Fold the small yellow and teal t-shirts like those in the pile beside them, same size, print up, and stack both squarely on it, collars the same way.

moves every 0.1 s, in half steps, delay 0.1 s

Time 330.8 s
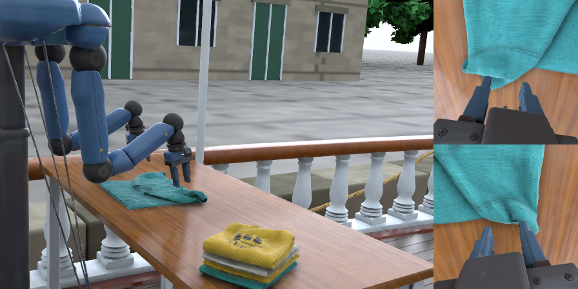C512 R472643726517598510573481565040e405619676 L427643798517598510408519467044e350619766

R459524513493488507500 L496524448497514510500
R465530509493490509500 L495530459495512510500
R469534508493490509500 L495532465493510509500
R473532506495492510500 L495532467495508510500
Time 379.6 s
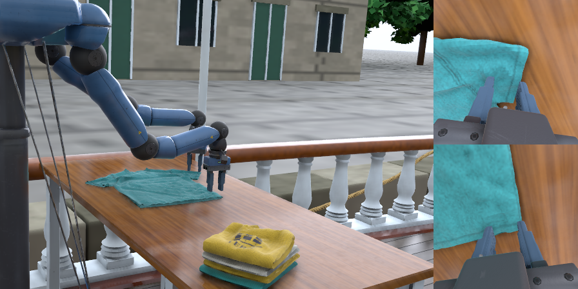C512 R505653747500600500589501546036e440603701 L483654821499600501599501486036e409582791

L498500500
hold
R500498500
hold
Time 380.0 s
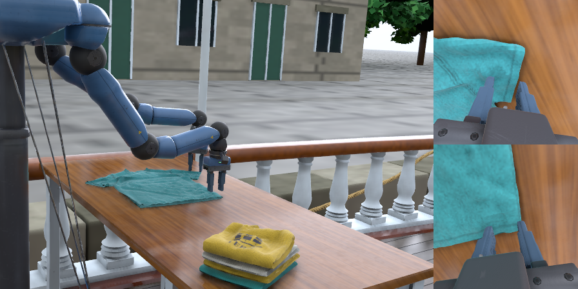C512 R505654747500600500588500547036e440603701 L483654821499600501599501486036e411580791

R502506500 L500506500
R502516500 L500516500498500498500
R504522500 L500522500
R504524500502502498500 L500524498
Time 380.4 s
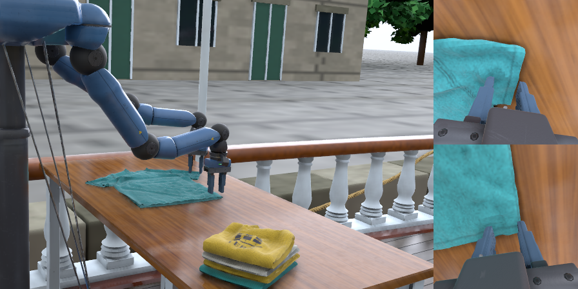C512 R505656747500600500588501547036e440603701 L483656821500600500599500486036e411580791

R504520502 L500518498
R500510500500500500500 L500508498500502500500
L500500500
hold
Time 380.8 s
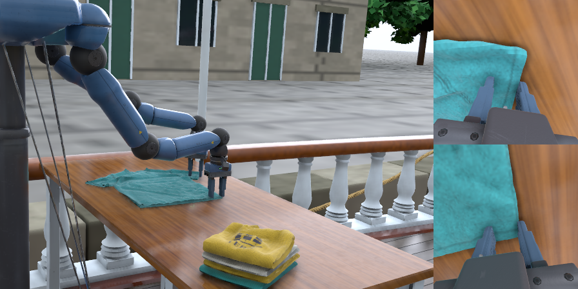C512 R506659747500600500589500546036e440603701 L483659821500600500599500485036e412578792

R500498500
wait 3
L498498500
hold
hold
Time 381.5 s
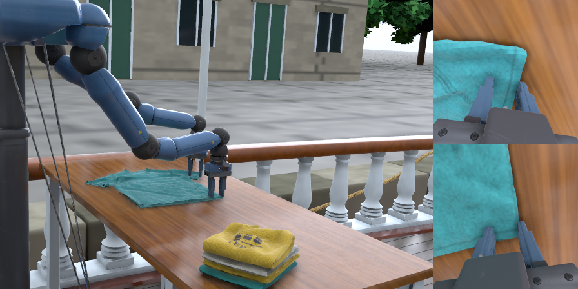C512 R506659747500600500589500546036e441603701 L483659821500600500599500485036e412578791

hold
hold
R500502500 L500504498
R500504500 L500506498
L500506500
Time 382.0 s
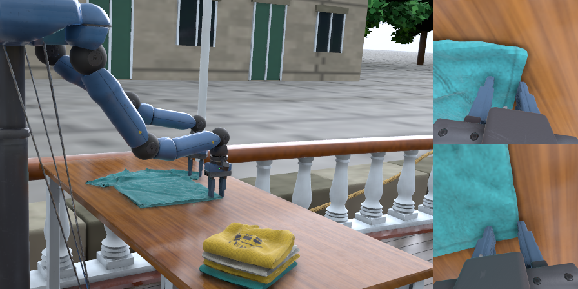C512 R506660747500600500589500546036e441603701 L483660821500600500599500485036e412578792

R498500500 L500504500
R498502500 L500504500
R500504500
hold
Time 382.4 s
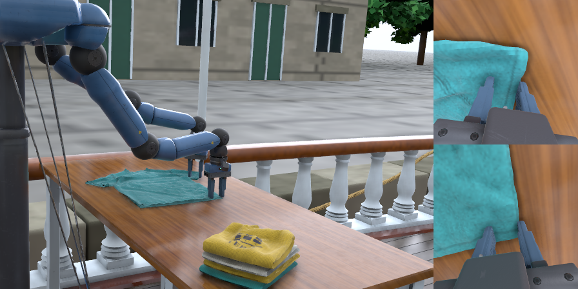C512 R506660747500600500589500546036e440603701 L483660821500600500599500485036e413577792

L500506500
R500504500
hold
R500504500
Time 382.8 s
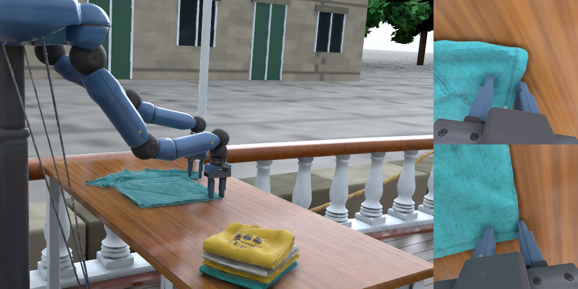C512 R506660747500600500589500546036e440603701 L483660821500600500599500485036e413576792

R500506500500500500496 L498506500500500500496
R498506500 L496506500
R496506498500500500492 L494506502500500500492
R496506498 L494508502
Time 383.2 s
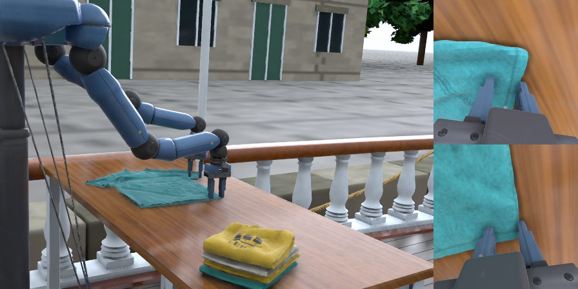C512 R506660747500600500589500546032e440603701 L483660821500600500599500485031e413577792

R496504498500500500497 L494508500500500500497
R494506498 L494506502
R494506498500500500496 L492508501498500500496
R494506498
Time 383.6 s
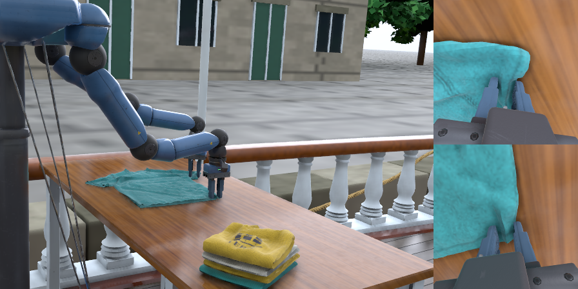C512 R505660746500600500589500546021e440604700 L482660821501600500599499485021e411580791

R494508498500500500497 L492506499500500502497
R494506498 L492508499
R494506498500500502496 L494508500500500500496
R494508498 L492506501
